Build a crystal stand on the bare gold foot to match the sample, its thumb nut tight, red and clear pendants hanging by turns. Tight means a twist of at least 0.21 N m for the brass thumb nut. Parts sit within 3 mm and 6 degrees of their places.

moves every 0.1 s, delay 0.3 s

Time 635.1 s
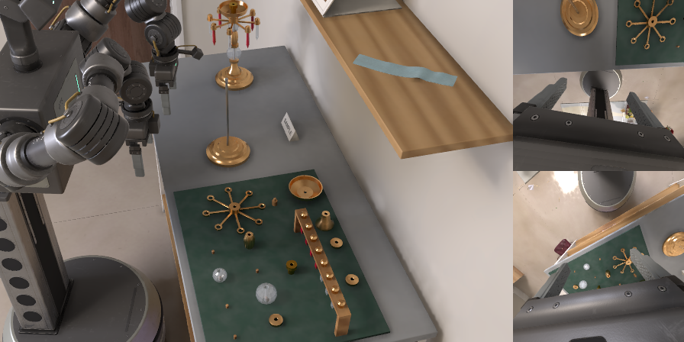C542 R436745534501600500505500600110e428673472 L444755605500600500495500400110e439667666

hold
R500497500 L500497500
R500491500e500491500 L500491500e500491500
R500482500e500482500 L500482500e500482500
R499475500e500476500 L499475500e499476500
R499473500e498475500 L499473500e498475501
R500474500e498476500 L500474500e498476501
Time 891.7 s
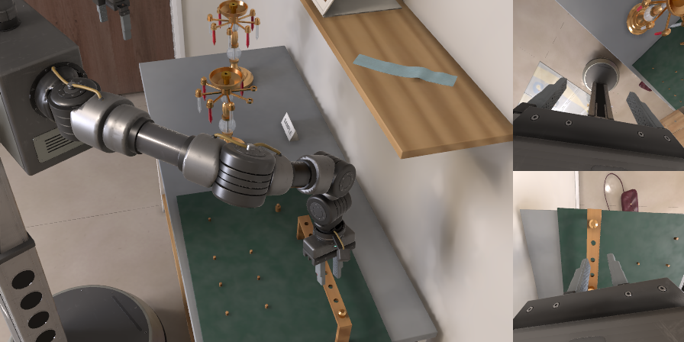C542 R547787474507599485411500455033e496689459 L409711626500600500564500423110e365624668

hold
hold
hold
hold
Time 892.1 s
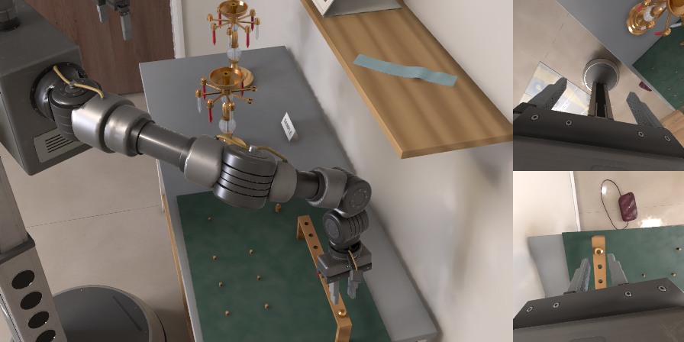C542 R552788463506599484407500463033e496690460 L410711626500600500564500423110e365624668

hold
R500510498
R500520496
R501524496
R502521497
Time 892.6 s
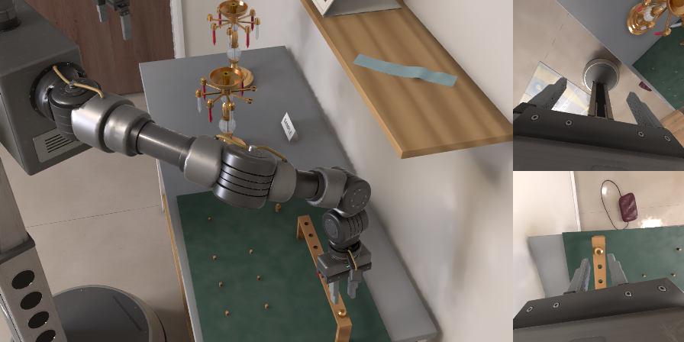C542 R552788463507598484407500462033e496690460 L410711626500600500564500423110e365624668

R502518497
R500515498
R500508499
hold
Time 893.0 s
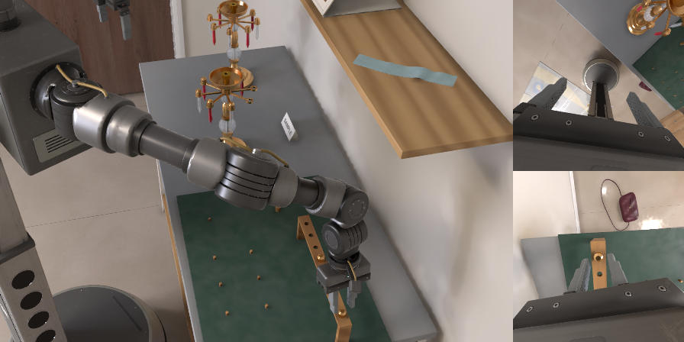C542 R553796462506598484407500462033e497695463 L410711626500600500564500423110e365624668

R500500500
R500500500500500500467
hold
hold
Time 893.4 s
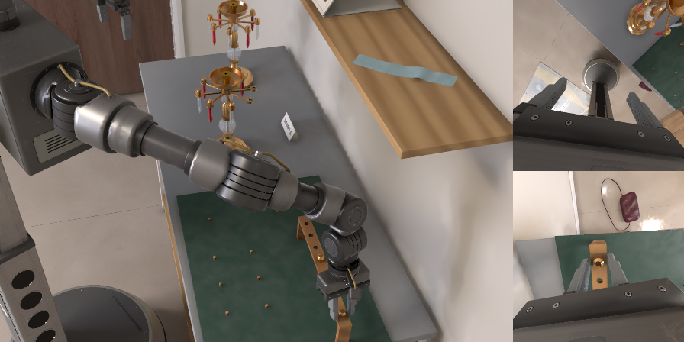C542 R553800461507598484407500462033e498697464 L410711626500600500564500423110e365624668

hold
hold
hold
hold
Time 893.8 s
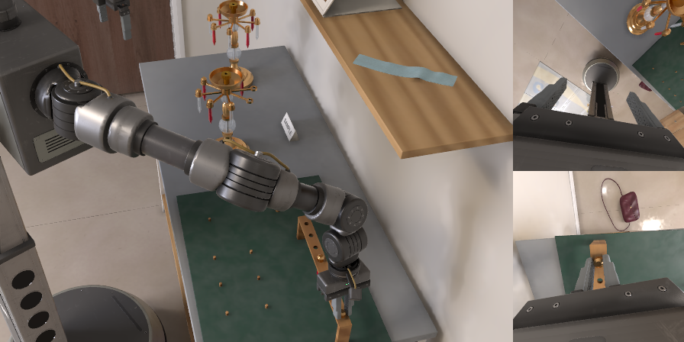C542 R553801461507598484407500462017e498697464 L410711626500600500564500423110e365624668

hold
R499489500
R499478500
R500469500
R500467501
R500466500
R500468502
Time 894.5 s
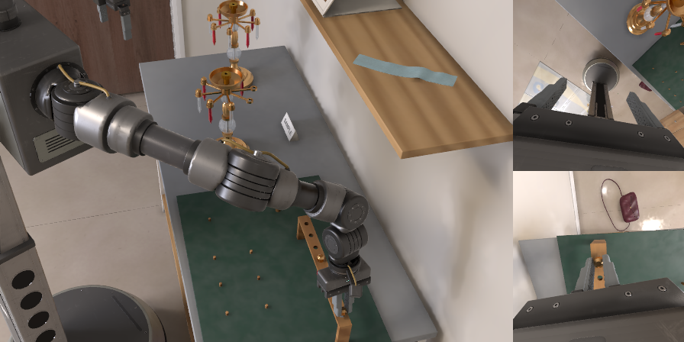C542 R553797461507598484407500462017e497695462 L410711626500600500564500423110e365624668

R500471507500498500500
R501476515500496500500
R502483529500491501500
R504489543500487501500
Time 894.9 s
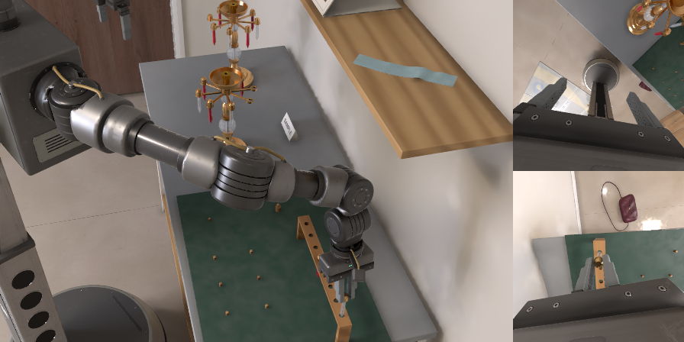C542 R553782462507598484407500462017e495688457 L410711626500600500564500423110e365624668

R505496556500482500500
R504501562500481500500
R502503565500480500500
R498502566500480500500e513495535 Le500501500
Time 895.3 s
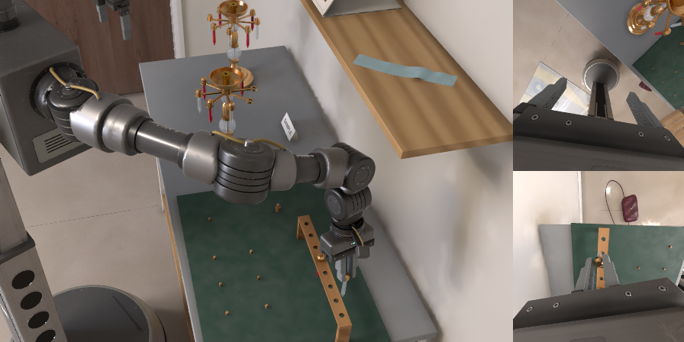C542 R554776472508599485412500452017e496686461 L409711626500600500564500423110e365624668

R493499565500481500500
R489494565501482500500
R485491563501484500500
R481489562500485500500
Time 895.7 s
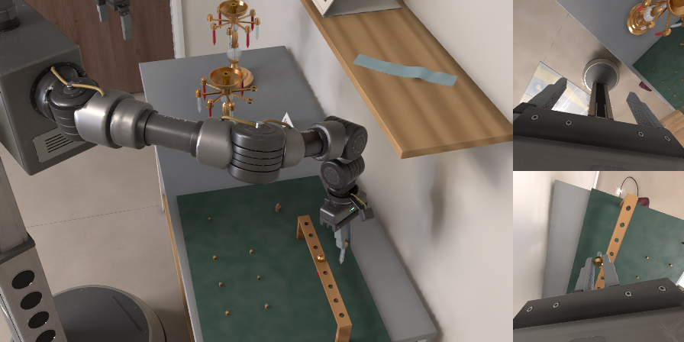C542 R555776497512598487428500430017e502685473 L410711626500600500564500423110e365624668

R478487560500486500500
R476485558500486501500e504487532
R474483557500487501500
R473482556500487500500
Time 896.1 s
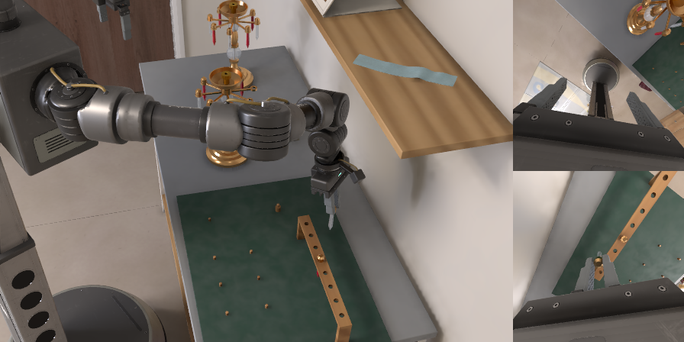C542 R550773523515598491447500415017e505683485 L410711626500600500564500423110e365625668

R472481556500488500500e499480539
R471480555500488500500e497478541
R472480554500488500500e494476543
R471480556501488501500e491477545
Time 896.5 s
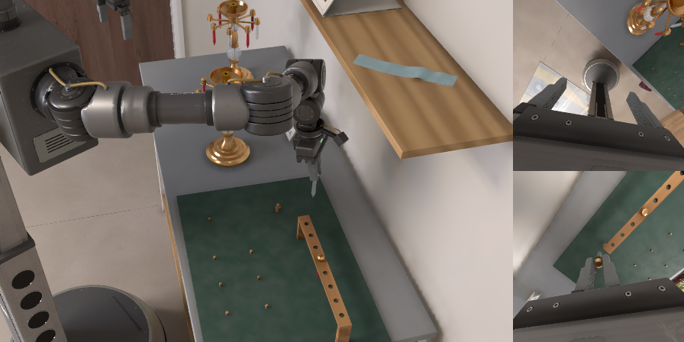C542 R540767546516598493463500407017e507678499 L410711626500600500564500423110e365625668

R472480556500488501500
R472480557500488500500
R474480556500487500500
R474480557501487500500e482486546
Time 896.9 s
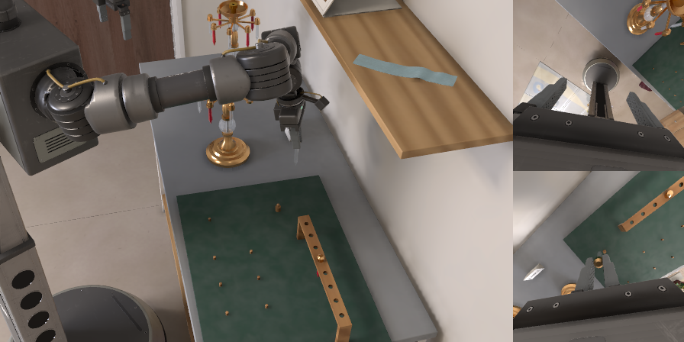C542 R530759569517598496480500402017e505669516 L410711626500600500564500423110e365625668

R475481557501487500500e476481549
R476481558500487500500e471481550
R477482557500488500500
R477483559501489500500
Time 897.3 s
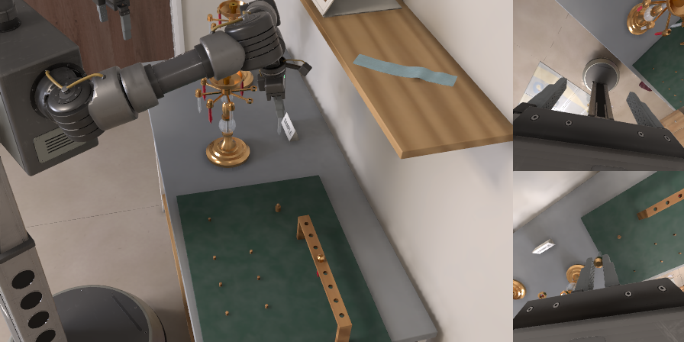C542 R519751592517599499497500400017e500663535 L410711626500600500564500423110e365625668

R479487557501491500500
R480490554500493500500
R484495543500496500500
R488497532501498499500
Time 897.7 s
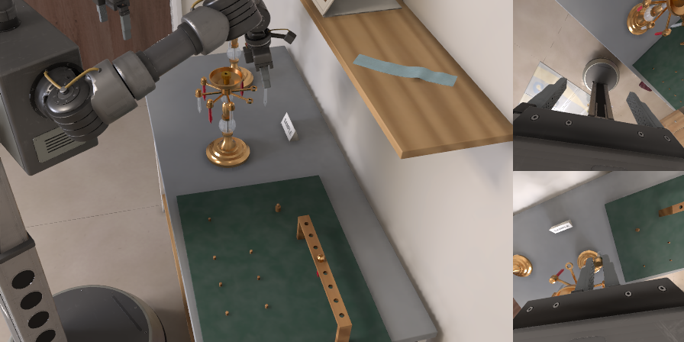C542 R510744615517599502514500401017e488658556 L409711627500600500564500423110e365625668

R494499517501499499500
hold
hold
hold
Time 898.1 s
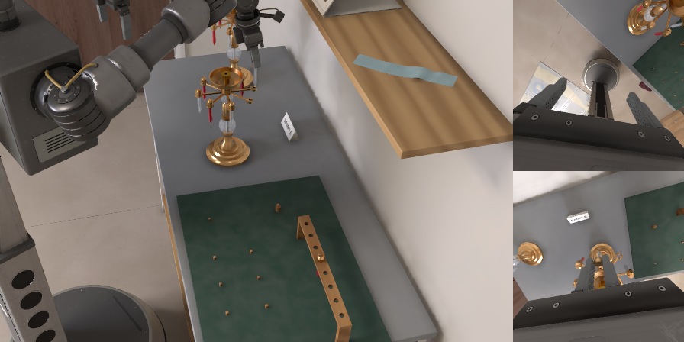C542 R504741634517599503521500402017e475661573 L409711627500600500564500423110e365625668

hold
hold
hold
hold
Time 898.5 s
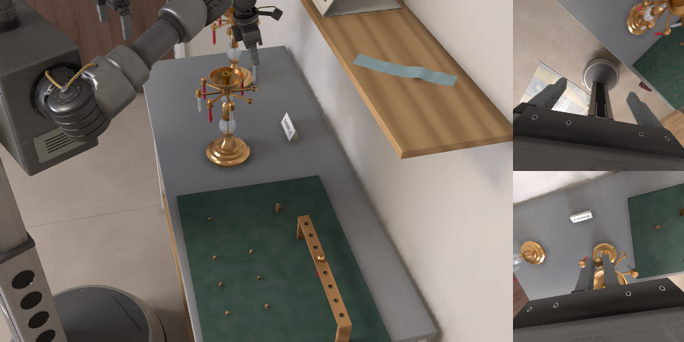C542 R503741635517598504521500402017e474661574 L410711626500600500564500423110e365625668

hold
hold
hold
R500500500
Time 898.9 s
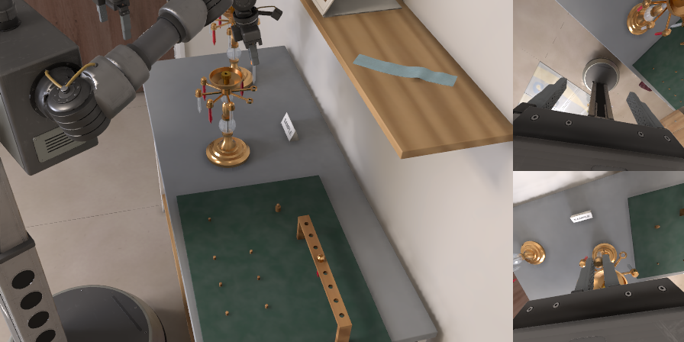C542 R503741635517598504521500402017e474661574 L409711627500600500564500423110e365625668

R501500499
hold
hold
R500500500
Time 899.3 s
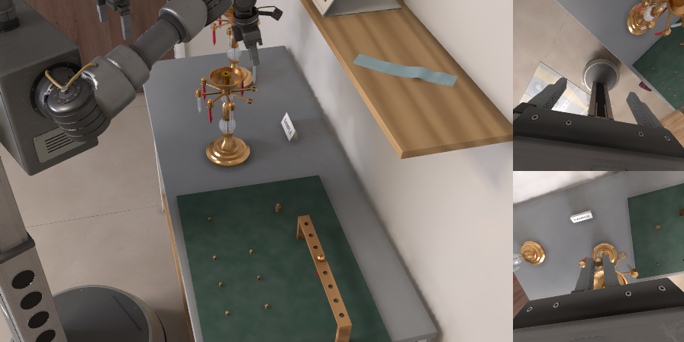C542 R503741635517598504521500402017e474661574 L410711626500600500564500423110e365625668

hold
R499501500
R499506499
R499512498
R500516498
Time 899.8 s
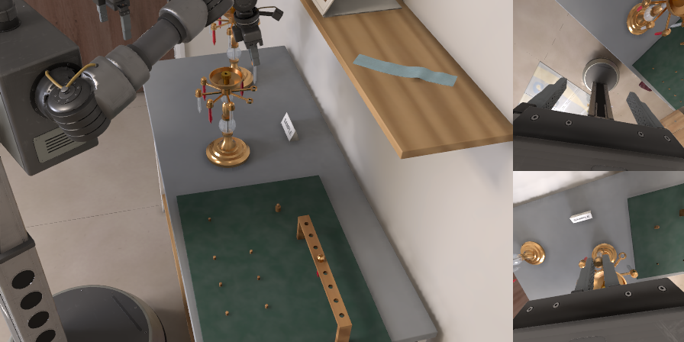C542 R504741635517598504521500402017e474661574 L410711626500600500564500423110e365625668

R500518499
R500522500
R499526500
R499528500
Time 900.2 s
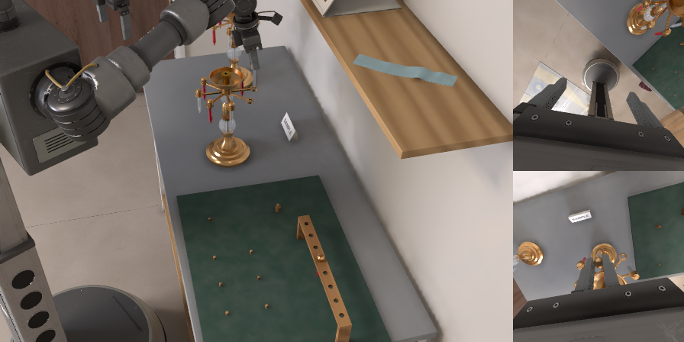C542 R503745634517598504521500402017e475664573 L409711626500600500564500423110e365625668

R500526500
R500522500
R500516500
hold
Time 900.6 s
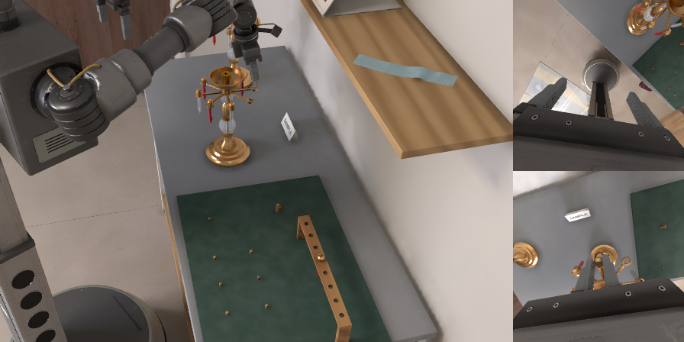C542 R503757634517598504521500402017e477672574 L409711627500600500564500423110e365625668

hold
R500501499
hold
hold
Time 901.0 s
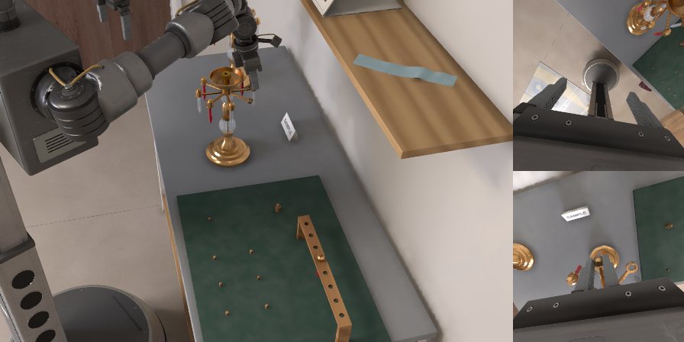C542 R503762634517598504521500402017e477674575 L410711626500600500564500423110e365625668

R500501500499500500513
hold
hold
hold
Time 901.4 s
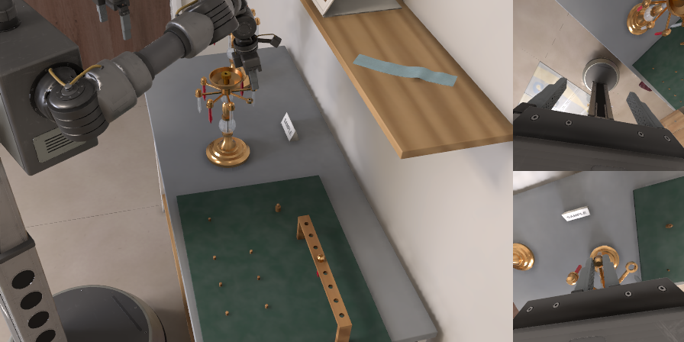C542 R503762634517598504521500402017e477674574 L409711626500600500564500423110e365625668

hold
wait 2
R498489499
R497479498
R497473492
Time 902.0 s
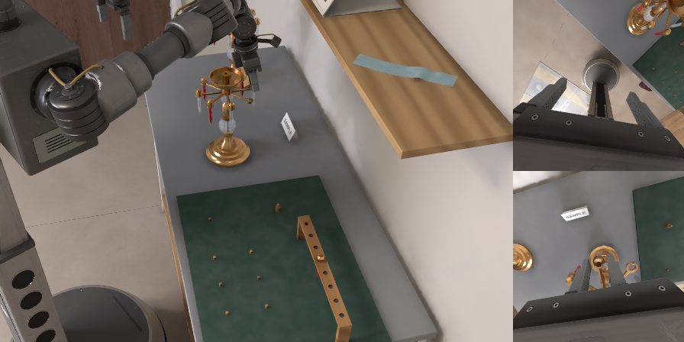C542 R503762634517598503521500402030e476675575 L409711626500600500564500423110e365625668

R499476485
R505482472e520477472
R510489461
R515497449
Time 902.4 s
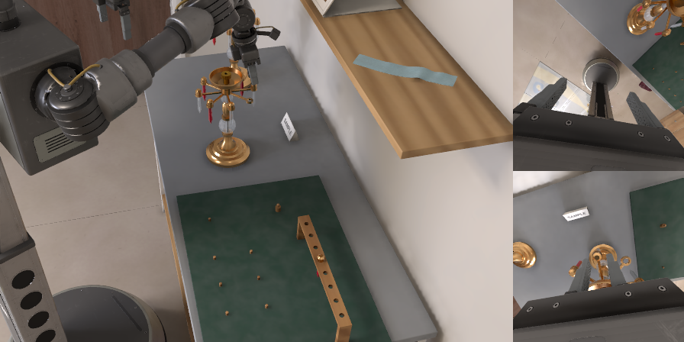C542 R502754632517598503521500402030e477670573 L409711627500600500564500423110e365625668

R517503444500500501500
R519509440
R519512440
R519514442e524502448
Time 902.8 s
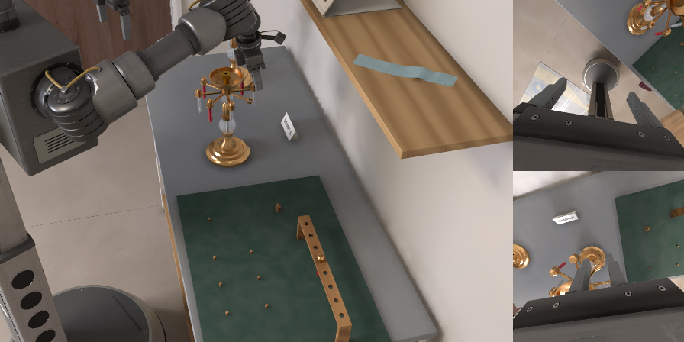C542 R506751616518598504521500402030e487662559 L409711627500600500564500423110e364625668

R519515442e520503449
R519516443e517505449
R520517443
R519518443
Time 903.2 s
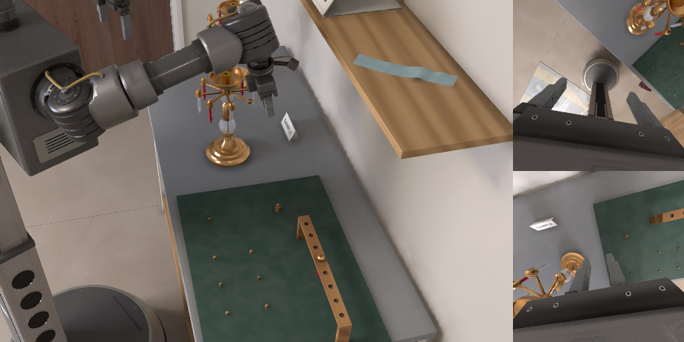C542 R514756592517598504521500402030e499662537 L410711626500600500564500423110e364625668

R519518442e511521443
R519518442
R520518442e504526442
R519519443
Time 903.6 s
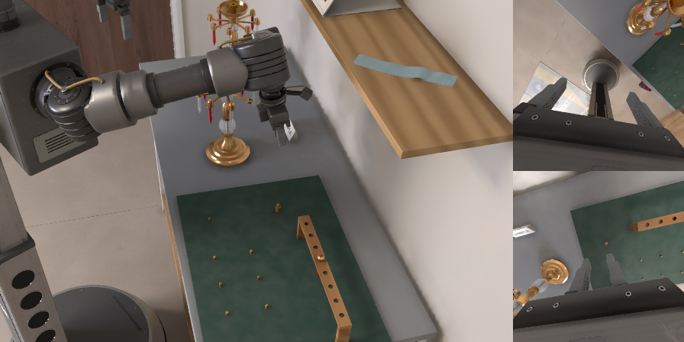C542 R521763569517598504521500402030e505665515 L410711626500600500564500423110e365625668

R519520443
R519522444e493522451
R519523444500501500503e490522452
R519523444
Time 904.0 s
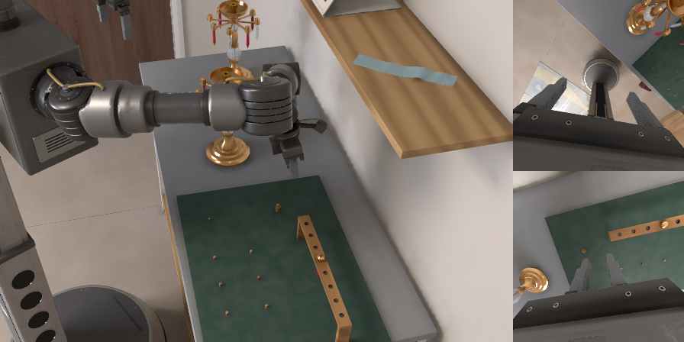C542 R528770546517599504521500402030e506675492 L410711626500600500564500423110e365624668

R519523445
R518522448
R517521451
R513517460
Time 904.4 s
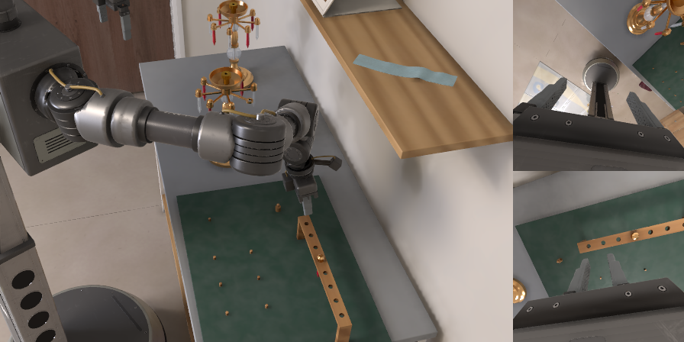C542 R536779523516599504521500402033e502683473 L410711626500600500564500423110e365625668

R509512471
R505506486
hold
hold
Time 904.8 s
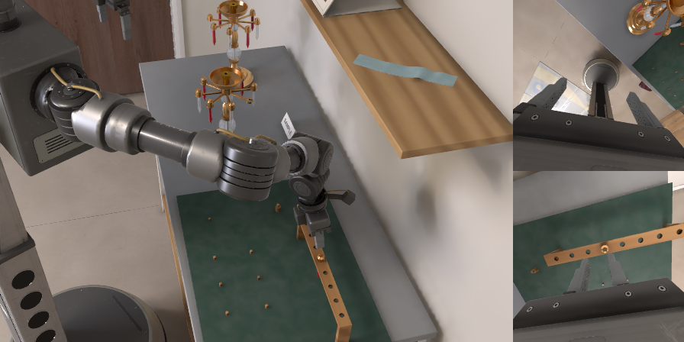C542 R542787505516599504521500402033e497688462 L410711626500600500564500423110e364625668

hold
R500499500
hold
hold
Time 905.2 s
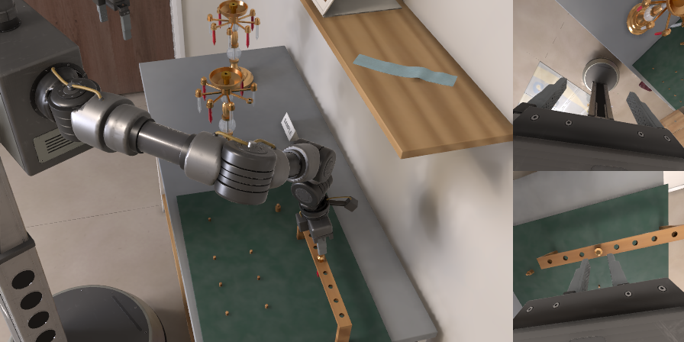C542 R542788503517599504521500402033e496688460 L410711626500600500564500423110e365625668

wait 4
R499500501
hold
hold
hold
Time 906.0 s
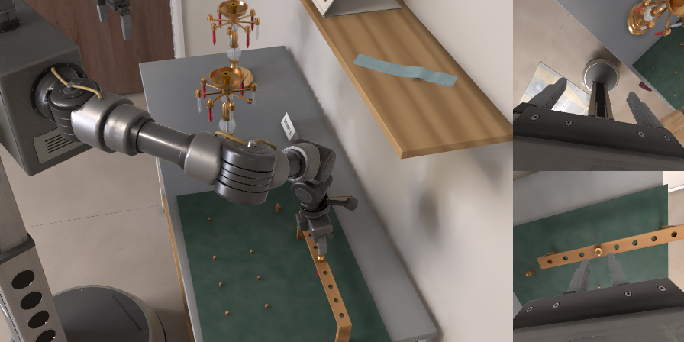C542 R542788503517599504520500402033e496688460 L410711626500600500564500423110e365625668

R501509500
R502519501
R503524501
R504521501
R504518501
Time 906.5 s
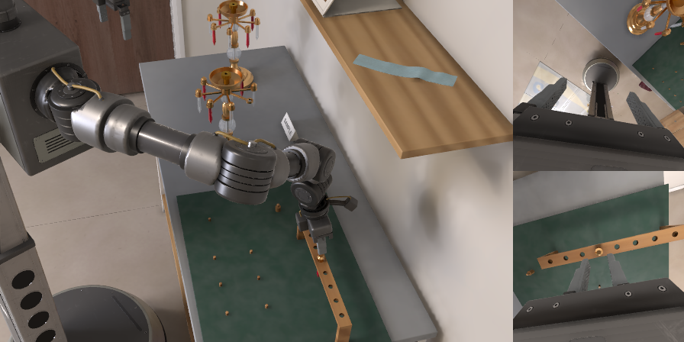C542 R543789503517598504521500402033e496689461 L409711626500600500564500423110e365625668

R502515501
R500509500
hold
hold
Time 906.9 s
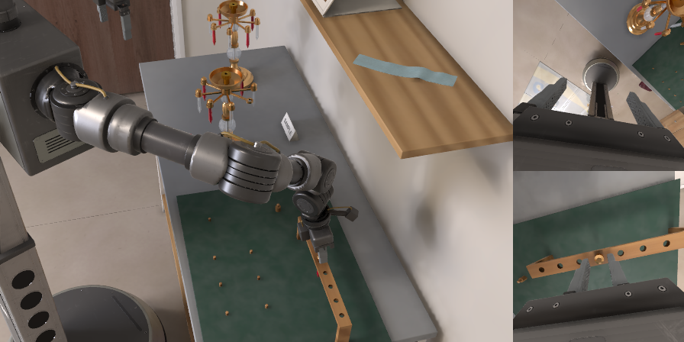C542 R544798503517599503521500402033e498693465 L410711626500600500564500423110e365625668

R500499500500500500467
hold
hold
hold
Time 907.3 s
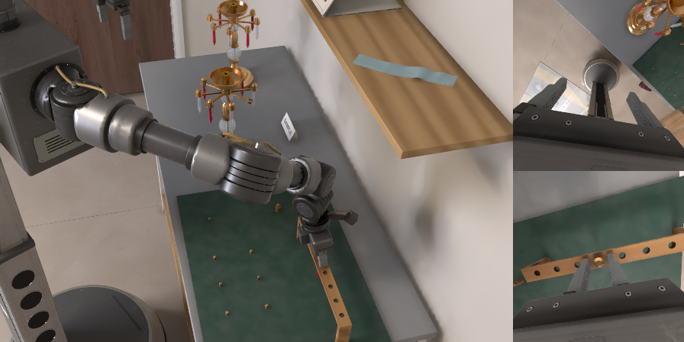C542 R544800503517599503521500402033e499694466 L410711626500600500564500423110e365625668

hold
hold
R500489501
R500477501
R500468501
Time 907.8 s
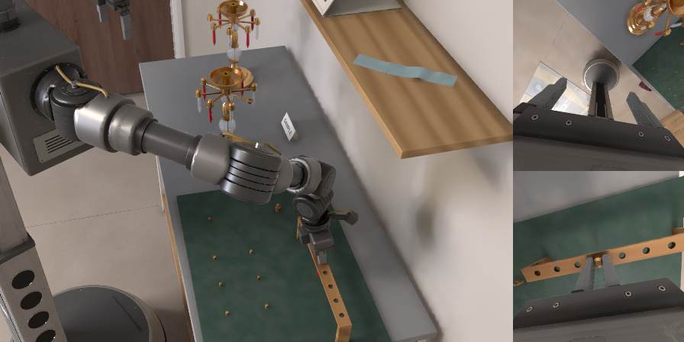C542 R544800503517599503521500402016e499694466 L410711626500600500564500423110e365625668

R499466500
R499466501
R499468503
R496474511500501500500
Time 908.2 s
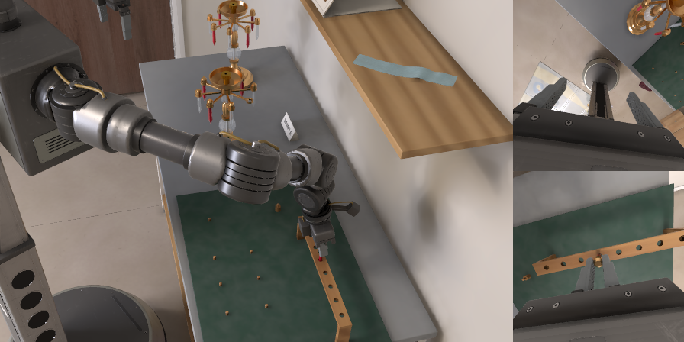C542 R544790503517599504521500402016e497689462 L410711626500600500564500423110e365625668

R492480522500503500500
R486481537500505500500
R480479549500507500500
R477478555499508500500
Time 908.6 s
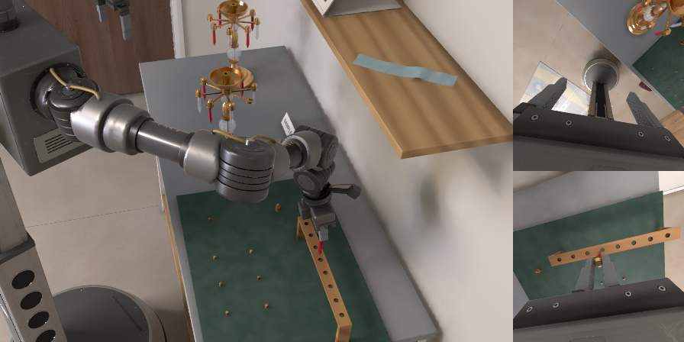C542 R543780506517598504520500402016e496686460 L409711626500600500564500423110e365625668

R476478558500508501500
R476478558500508501500e514485549
R477479558500508501500e511477552
R477479558500508500500e508474558
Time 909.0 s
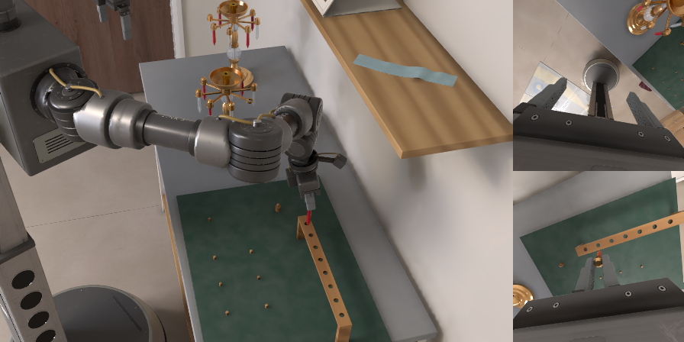C542 R536771525518598502510500400016e501683470 L410711626500600500564500423110e365625668

R476479559500508500500e503470561
R475478559500508500500e499472562
R476479558500507500500e494472562
R476479558500507500500e490476561
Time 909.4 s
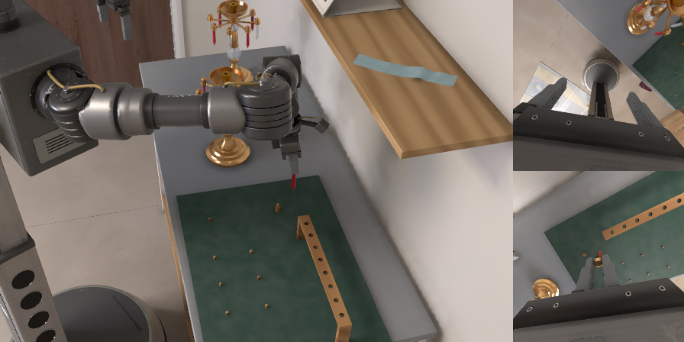C542 R527763549517598500499500400016e506675490 L410711626500600500564500423110e365625668

R476479558500507500500e485476562
R476479558500507500500e481479560
R477479558500507500500e478483558
R476479559501505500500e476488555
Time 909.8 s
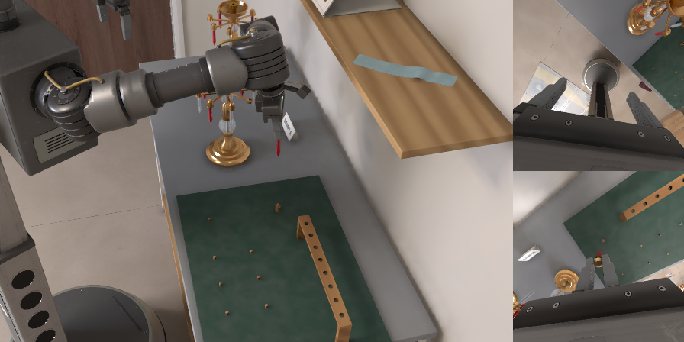C542 R516753576517598498487500401016e503662522 L410711626500600500564500423110e365625668

R476479559501504500500e471488555
R477483557500503500500e465487554
R479486554500503500500e464492551
R482491545501503500500
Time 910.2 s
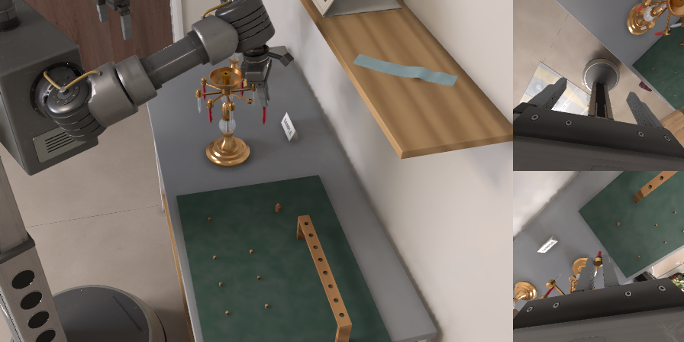C542 R509746596517599497480500402016e496657539 L410711626500600500564500423110e365625668

R486496531501503500500
R493499516
hold
R501500499
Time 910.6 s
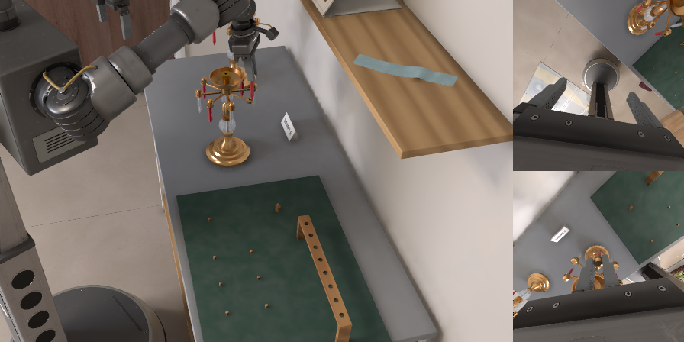C542 R501741617516599496475500403016e483654560 L409711627500600500564500423110e365625668

hold
hold
hold
hold
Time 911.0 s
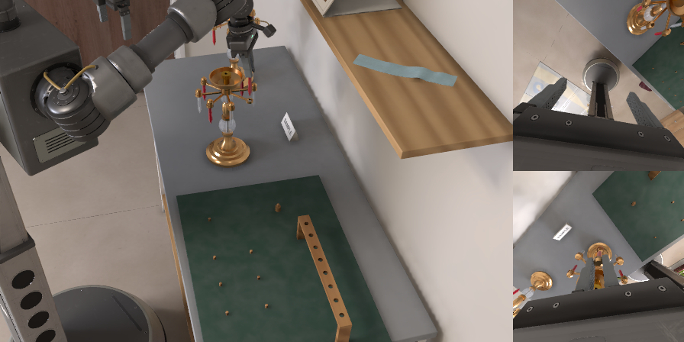C542 R500741619516599496474501403016e481655563 L410711626500600500564500423110e365625668

R500500500
hold
hold
hold
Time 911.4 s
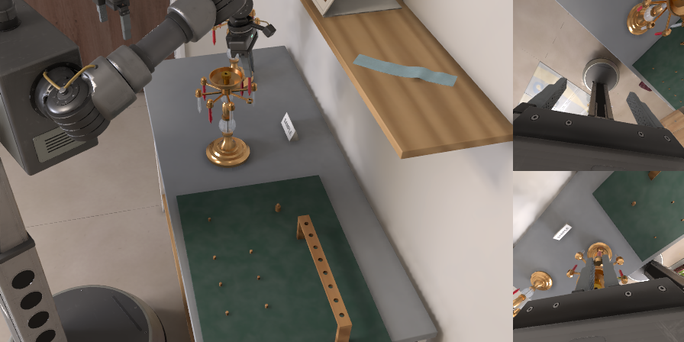C542 R500741619516599496475500403016e481655563 L409711627500600500564500423110e365625668

R500506499
R500512498499500500500
R500517498
R500518500
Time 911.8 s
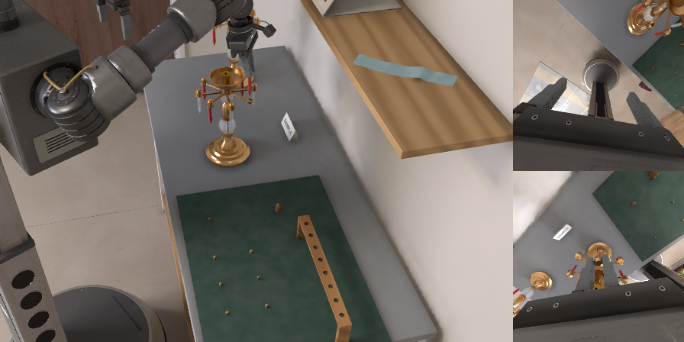C542 R500741619516599496475500403016e481655564 L410711626500600500564500423110e365625668

R500522500
R500526500
R500528499
R500526500
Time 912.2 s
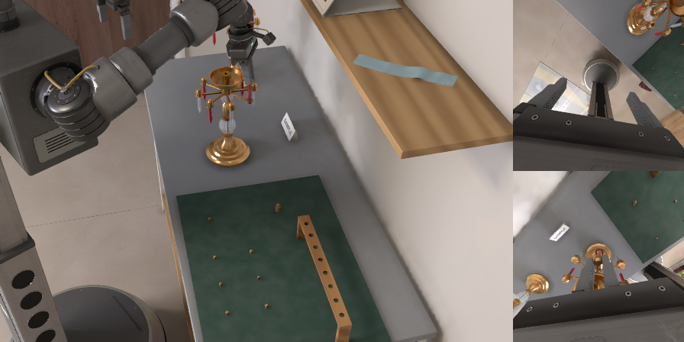C542 R500748619516599495475500403016e482659564 L410711626500600500564500423110e365625668

R500521500
R500515500
R500508500
hold
